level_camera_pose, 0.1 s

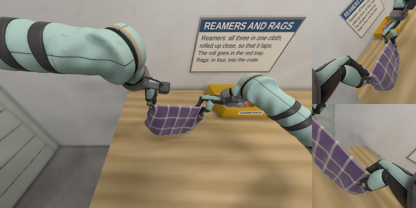R 175 334 334, -37 91 -20, -41 3 91, 0, tips 11 38 102, 19 43 105, 3 44 105. L -13 229 277, 5 100 0, -28 1 -96, 0, tips 11 -31 105, 19 -41 105, 3 -44 103. Base. Head 0 30. Camera 490, 0 64 77, 100 0 0
R544583334463591480459503591000t500500500i500500500m500500500 L497557319505600500472501404000t500500500i500500500m500500500 B500500500 E500500

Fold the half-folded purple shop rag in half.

R544583331468593484461503592000t505522489i496482491m501490495 L495561316506600500484501401000t506472486i496521489m500504498 E500499
